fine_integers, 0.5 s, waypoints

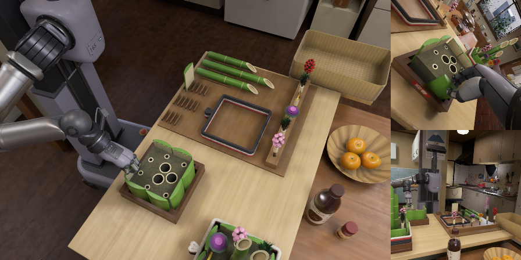R 390 -337 107, 3 -1 -100, 99 -10 3, 8, tips 13 28 104, 20 49 105, 5 48 105, -9 36 47. Base. Camera 720 -624 851, -22 52 -83, 94 33 -4
38987,-33662,10694,23112,20831,197,785,1315,2836,10397,1990,4914,10485,541,4847,10497,-854,3632,4692,0,0,0

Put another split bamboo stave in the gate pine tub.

39001,-33683,10638,23115,20825,195,1827,1305,2428,10418,2006,5395,10492,560,5459,10512,-854,3582,4942,-4,4,0
